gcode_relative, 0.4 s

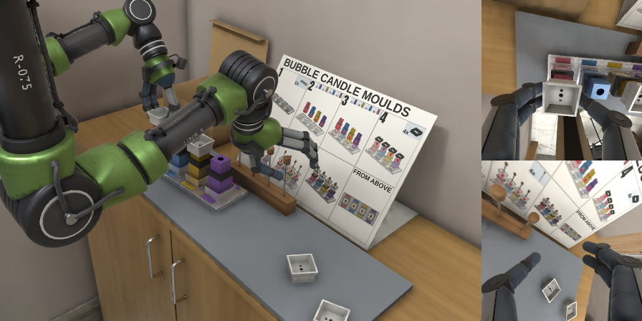R 529 -304 173, 59 -39 -71, 30 -71 63, 63, tips 0 -41 145, 12 39 146, -12 40 147. L 535 89 141, -1 0 -100, -8 -100 0, 37, tips 0 26 145, 12 -28 146, -12 -28 146. Base. Camera -136 -716 678, 65 54 -54, 65 -76 3

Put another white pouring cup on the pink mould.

T1 G91 G1 X0.0 Y0.0 Z0.0 A0.0 B0.0 C0.0 S63.6
T2 G91 G1 X0.8 Y-0.5 Z-10.6 A0.7 B-0.4 C0.7 S21.5
T2 M100 (thumb) 0.0 -1.9 -1.0
T2 M100 (index) 0.0 1.0 -0.2
T2 M100 (middle) 0.0 0.9 -0.2
